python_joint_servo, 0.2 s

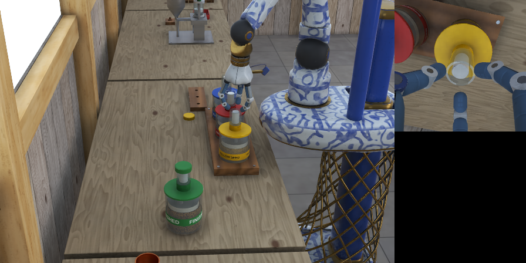R joints -64 2 -38 137 -4 41 -43, 324 110 1002, 3 -6 -100, 32 95 -5, 39, tips 0 -28 146, 24 14 147, -24 14 147. Torso joints 577. Base. Camera 525 1693 1749, -4 -88 -47, -100 4 0
arm.servo_j([-1.114, 0.036, -0.668, 2.400, -0.074, 0.714, -0.748])
arm.gripper.move(0.039)
arm.move_thumb(0.000, -0.028, 0.146)
arm.move_index(0.024, 0.014, 0.147)
arm.move_middle(-0.024, 0.014, 0.147)
torso.move(0.577)
base.move(0.000, 0.000, 0.000)

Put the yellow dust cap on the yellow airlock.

arm.servo_j([-1.111, 0.025, -0.670, 2.390, -0.082, 0.733, -0.739])
arm.gripper.move(0.043)
arm.move_thumb(0.000, -0.031, 0.146)
arm.move_index(0.027, 0.016, 0.147)
arm.move_middle(-0.027, 0.015, 0.147)
